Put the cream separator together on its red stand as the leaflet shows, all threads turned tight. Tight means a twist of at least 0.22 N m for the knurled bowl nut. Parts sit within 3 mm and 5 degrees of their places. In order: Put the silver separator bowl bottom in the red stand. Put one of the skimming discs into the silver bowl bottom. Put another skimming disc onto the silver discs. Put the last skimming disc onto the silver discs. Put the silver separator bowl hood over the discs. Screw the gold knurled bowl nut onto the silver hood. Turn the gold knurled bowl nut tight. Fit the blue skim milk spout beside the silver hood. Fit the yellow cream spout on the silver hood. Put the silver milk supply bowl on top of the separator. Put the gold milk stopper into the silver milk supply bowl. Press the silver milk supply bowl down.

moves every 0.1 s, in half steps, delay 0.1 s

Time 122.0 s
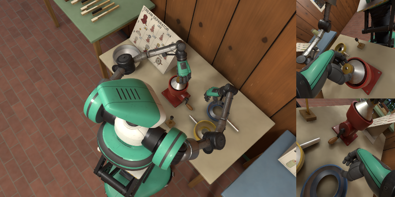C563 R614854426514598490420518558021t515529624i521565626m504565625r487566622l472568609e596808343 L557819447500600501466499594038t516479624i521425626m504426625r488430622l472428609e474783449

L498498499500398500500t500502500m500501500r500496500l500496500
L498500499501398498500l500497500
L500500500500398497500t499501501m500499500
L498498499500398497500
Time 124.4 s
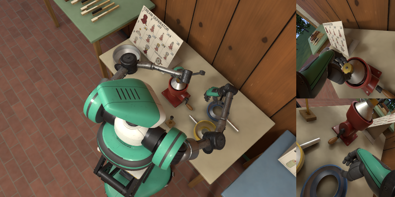C563 R614854426515598490420518558021t515529624i521565626m504565625r487566622l472568609e596808343 L557819446500600500522500402030t516475624i521429625m504431624r487432622l473431609e482778446

L498498503500594500500t503471490i499519495
L498496503500600500500t504469489i499521495m500506499r500502500l500502500
L500496503500602500500i500522494r500503500
L502498501500602500500t500469489
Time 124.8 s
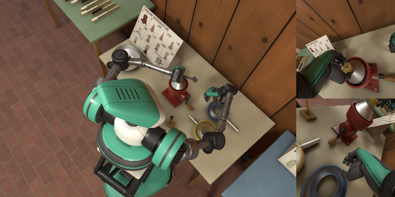C563 R613854426515598490420518558021t515529624i521565626m504565625r487566622l472568609e595808343 L557819447499600500462499407029t517474624i520428625m504432624r487433622l473431609e468777452

L500498500500602500500
L500498500500604500500
L501498498498604499500t493471488i499523493m502505498
L501500498500460500500
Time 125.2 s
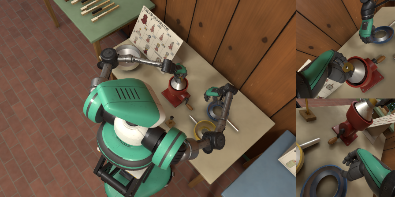C563 R613854426515598490420518558021t515529624i521565626m504565625r487566622l472568609e596808343 L556819447498600500414499449028t523473624i521428626m503433624r487435622l473433609e453779455

Lt488472489m502508497
hold
Lt496473489i498520494m501512496
hold
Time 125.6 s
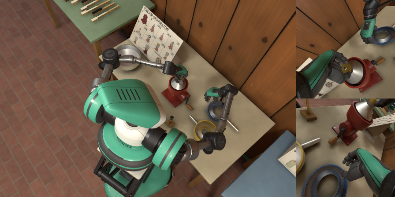C563 R614854425514598490420518558021t515529624i521565626m504565625r487566622l472568609e596808343 L558819445498600500418499443028t514473624i523431625m504428625r487435622l473433609e456779455

L495498511501506498500
L495498511500520497500
L495498511500530497500
L495498511500532497500
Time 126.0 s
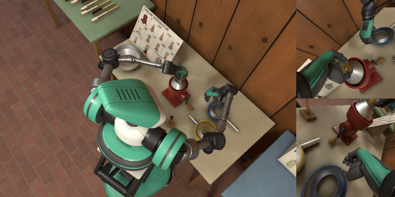C563 R614854425514598490420518558021t515529624i521565626m504565625r487566622l472568609e596808343 L557819445499600500414499449028t516473624i523431625m504428625r487435622l473433609e454779455

L496498509500532500500
L496498509500530500500
L497498508500524500500
Lt490472489
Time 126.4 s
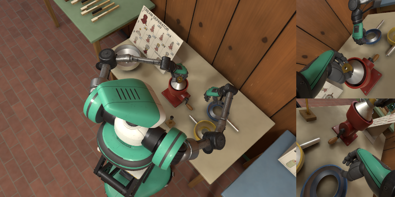C563 R614854426515598490420518558021t515529624i521565626m504565625r487566622l472568609e595808343 L557819446500600499405500470028t521473624i522430626m503430624r487435622l473433609e451780455

L497498505
hold
hold
L498498503503506500500
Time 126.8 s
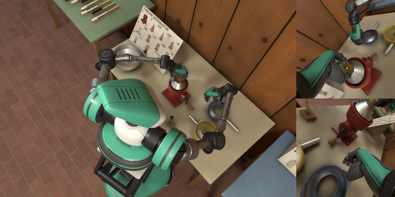C563 R614854426515598490420518558021t515529624i521565626m504565625r487566622l472568609e595808343 L557819446500600499403500474028t519473624i522429626m503430624r487435622l473433609e450780455

L498498503503510500500t491472490
L498498503503510500500e497492500
L499498502500510500500
L499498502500510500500
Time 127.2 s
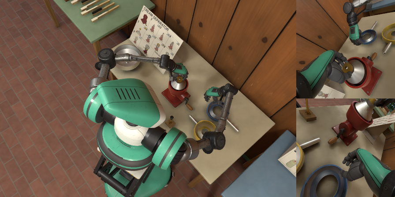C563 R614854426515598490420518558021t515529624i521565626m504565625r487566622l472568609e596807343 L557819447500600501402500479029t517473624i522429626m503430624r487435622l473433609e450780455

L499498502500510500500
hold
Lt491472489
hold
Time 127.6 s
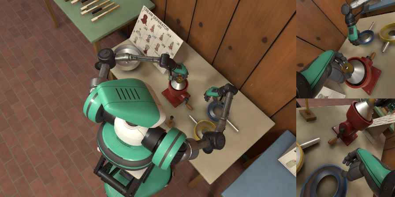C563 R614854426515598490420518558021t515529624i521565626m504565625r487566622l472568609e595807343 L557819447500600500401500483029t517473624i522429626m503431624r487435622l473433609e450779455

hold
R502514497
R505530493 Lt497479493i499516495m501507497
R503538495 Lt497493498i500506499m501503499
R501536498t500503500i500496500m500498500r500496500l500497500 Lt500501500i500499500m500499500r500499500l500499500
